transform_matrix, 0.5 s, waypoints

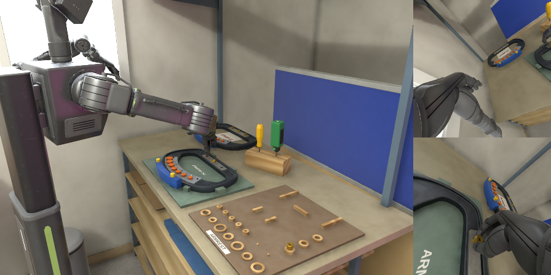R 610 -47 53, 1 -1 -100, 71 70 0, 11, tips 13 26 104, 19 51 105, 5 49 105, -8 36 47, -18 35 43. L 383 401 367, 1 0 -100, -100 0 -1, 81, tips 13 10 103, 18 -89 104, 3 -90 105, -11 -90 102, -24 -88 86. Base. Camera -292 -1077 609, 62 71 -33, 75 -66 -2
right matrix: -0.701 0.713 0.008 0.610 0.713 0.701 -0.014 -0.047 -0.016 -0.004 -1.000 0.053; gripper: 0.011; thumb: 0.013 0.026 0.104; index: 0.019 0.051 0.105; middle: 0.005 0.049 0.105; ring: -0.008 0.036 0.047; little: -0.018 0.035 0.043
left matrix: 0.000 -1.000 0.005 0.383 -1.000 0.000 -0.003 0.401 0.003 -0.005 -1.000 0.367; gripper: 0.081; thumb: 0.013 0.010 0.103; index: 0.018 -0.089 0.104; middle: 0.003 -0.090 0.105; ring: -0.011 -0.090 0.102; little: -0.024 -0.088 0.086
base: 0.000 0.000 0.000

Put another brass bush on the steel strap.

right matrix: -0.703 0.710 0.033 0.608 0.711 0.704 0.002 -0.047 -0.022 0.025 -0.999 0.052; gripper: 0.000; thumb: 0.012 0.040 0.100; index: 0.018 0.046 0.103; middle: 0.005 0.041 0.101; ring: -0.008 0.037 0.047; little: -0.018 0.034 0.044
left matrix: 0.000 -1.000 0.005 0.383 -1.000 0.000 -0.002 0.401 0.002 -0.005 -1.000 0.367
